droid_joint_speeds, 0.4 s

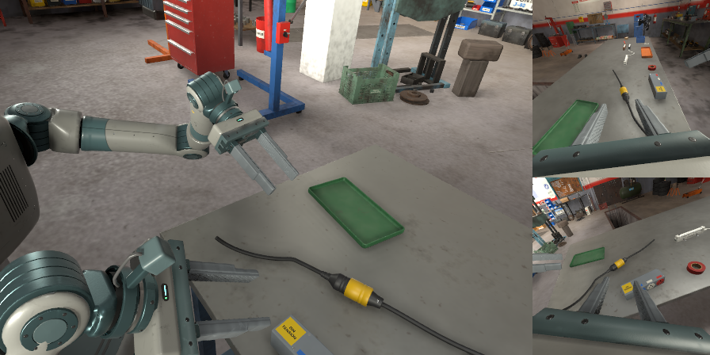R joints 74 45 -31 103 -106 83 35, 727 -253 176, 68 48 -56, 34 -87 -35, 55. L joints 74 23 -36 104 -126 83 24, 752 43 169, 70 -54 -48, -59 -80 3, 65. Torso joints 468. Camera 754 -552 599, -4 81 -58, 100 8 4

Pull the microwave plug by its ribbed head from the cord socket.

[0.24, -0.26, -0.27, -0.27, -0.24, 0.28, 0.29, 0.57, 0.12, -0.40, -0.27, -0.65, -0.28, -0.07, 0.03, 0.49, 0.000]
